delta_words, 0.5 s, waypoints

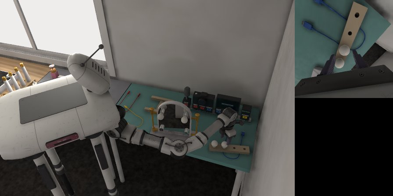R 385 1322 1085, 0 100 1, 38 1 -93, 54. Base. Camera 1415, -5 66 75, 100 8 0

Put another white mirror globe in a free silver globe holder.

R right 1 down 53 near 2 tipaway 0 B500500500
